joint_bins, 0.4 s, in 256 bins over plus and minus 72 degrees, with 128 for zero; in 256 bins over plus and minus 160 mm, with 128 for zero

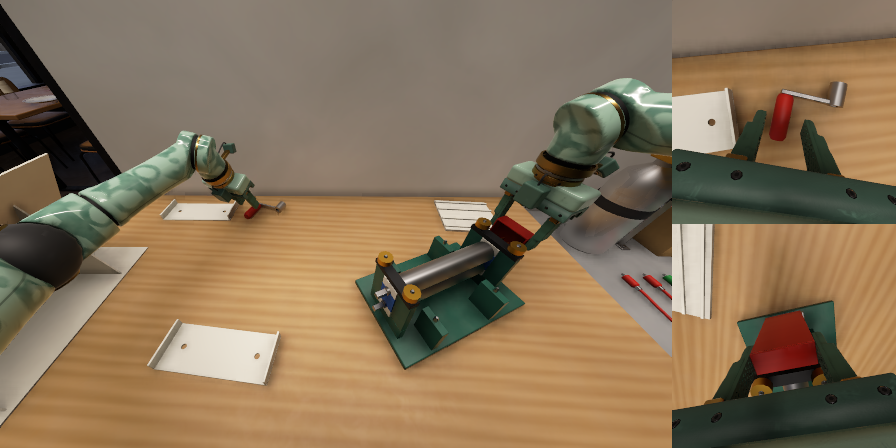R joints 137 57 -125 99 -103 98 71, 519 -345 142, 1 1 -100, -91 -41 -1, 64. L joints 88 33 -69 60 -132 83 160, 726 267 52, 39 -15 -91, -34 -94 1, 42. Torso joints 229. Base. Head 1 42. Camera 198 1 448, 74 1 -67, 1 -100 0

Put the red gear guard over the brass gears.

127 128 129 131 128 127 132 134 128 128 128 128 128 128 128 97 128 128 128 128 128 128
